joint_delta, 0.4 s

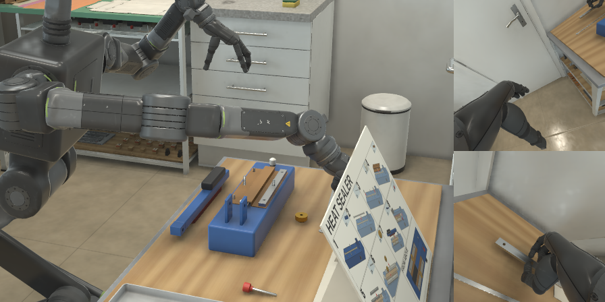R joints 102 11 -110 43 77 -45 53, 775 -113 45, 8 7 -99, 99 -11 7, 5, tips 18 32 107, 18 59 108, 6 45 63, -10 43 56, -22 41 51. L joints 16 68 35 125 76 -102 21, 386 428 194, 0 0 -100, -100 0 0, 96, tips 15 12 123, 21 -106 124, 4 -106 125, -13 -107 122, -28 -104 102. Torso joints 173. Base. Camera 736 -1506 753, -16 91 -39, 98 17 -1

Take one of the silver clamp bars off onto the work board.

R463488500474480527506495t500502499i501498499m500500501r500500500l500500500 B500500500
